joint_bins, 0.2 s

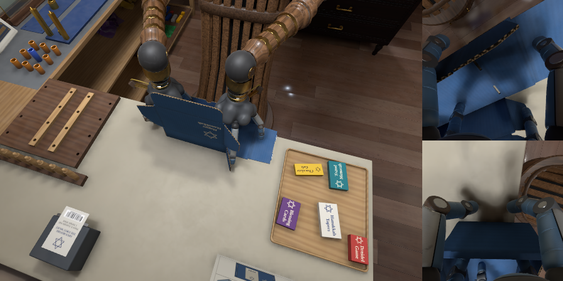R joints -53 -10 29 99 5 -90 -112, 451 -123 826, 0 0 -100, -72 69 0, 81, tips 0 -48 179, 48 0 179, 0 53 180, -50 0 179. L joints -30 -13 7 102 -4 -82 -51, 454 117 823, 15 3 -99, -25 97 -1, 180, tips 0 102 182, 106 0 180, 4 -98 183, -110 -2 179. Torso joints 618. Base. Camera 879 185 1555, -45 -16 -88, -31 95 -2

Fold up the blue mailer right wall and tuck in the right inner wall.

130 126 129 130 131 129 125 86 128 128 128 128 128 128 128 127 128 128 128 128 128 128 128 122 127 134 130 234 128 130 127 129 128 128 127 124 127 128 128 128 128 128 128 128
